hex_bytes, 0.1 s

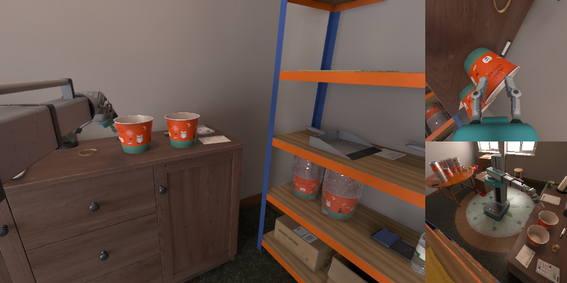R -387 209 791, -14 57 81, -61 -69 38, 30. Camera 347, 0 32 95, 100 -1 0

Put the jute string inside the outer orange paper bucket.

84183B816800817718924
